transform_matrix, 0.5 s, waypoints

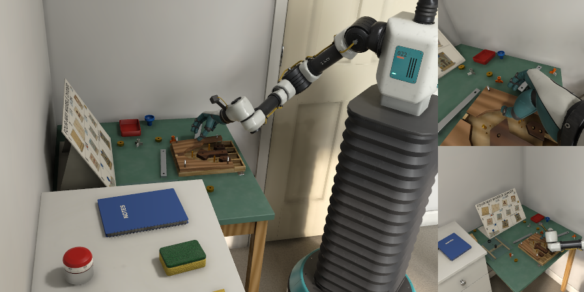R 330 -634 75, 45 -35 -82, -56 -82 5, 47, tips 15 16 124, 24 78 125, 7 78 125, -10 40 66, -21 39 59. Base. Camera 1675 403 978, -72 -50 -49, -60 80 6
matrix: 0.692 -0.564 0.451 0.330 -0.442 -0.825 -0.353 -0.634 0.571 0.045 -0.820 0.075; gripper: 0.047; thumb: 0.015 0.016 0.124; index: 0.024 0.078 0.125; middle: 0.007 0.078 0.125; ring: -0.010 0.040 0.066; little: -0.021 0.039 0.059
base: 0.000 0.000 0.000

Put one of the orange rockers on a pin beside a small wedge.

matrix: 0.784 -0.556 0.276 0.304 -0.514 -0.831 -0.213 -0.620 0.347 0.025 -0.937 0.073; gripper: 0.032; thumb: 0.015 0.024 0.125; index: 0.024 0.070 0.126; middle: 0.007 0.070 0.126; little: -0.021 0.039 0.060
